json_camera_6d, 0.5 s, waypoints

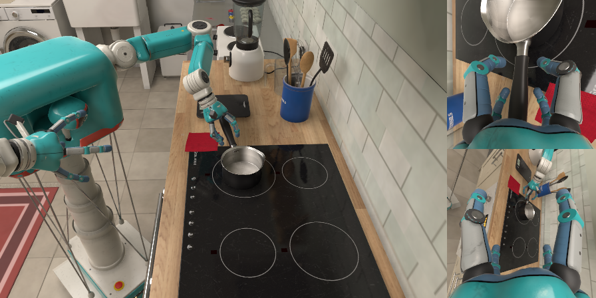R -311 -5 752, 46 -11 88, 89 6 -46, 126, tips 0 -73 123, 72 0 123, 0 72 123, -72 0 123. L 18 -45 1178, 50 82 27, -59 55 -59, 68, tips 0 41 123, 41 0 123, 0 -41 123, -41 0 123. Camera 801, -1 -76 -65
{"right": {"position": [-0.311, -0.005, 0.752], "rotation": [-0.001, -0.992, -0.123, 0.886, 0.057, -0.461], "gripper": 0.126, "thumb": [0.000, -0.073, 0.123], "index": [0.072, 0.000, 0.123], "middle": [0.000, 0.072, 0.123], "ring": [-0.072, 0.000, 0.123]}, "left": {"position": [0.018, -0.045, 1.178], "rotation": [0.639, -0.135, -0.757, -0.587, 0.550, -0.594], "gripper": 0.068, "thumb": [0.000, 0.041, 0.123], "index": [0.041, 0.000, 0.123], "middle": [0.000, -0.041, 0.123], "ring": [-0.041, 0.000, 0.123]}}

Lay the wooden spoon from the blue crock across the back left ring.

{"right": {"position": [-0.311, -0.005, 0.752], "rotation": [-0.001, -0.992, -0.123, 0.885, 0.056, -0.461], "gripper": 0.126, "thumb": [0.000, -0.073, 0.123], "index": [0.072, 0.000, 0.123], "middle": [0.000, 0.072, 0.123], "ring": [-0.072, 0.000, 0.123]}, "left": {"position": [0.033, -0.117, 1.136], "rotation": [0.648, -0.133, -0.750, -0.502, 0.666, -0.552], "gripper": 0.068, "thumb": [0.000, 0.041, 0.123], "index": [0.041, 0.000, 0.123], "middle": [0.000, -0.041, 0.123], "ring": [-0.041, 0.000, 0.123]}}
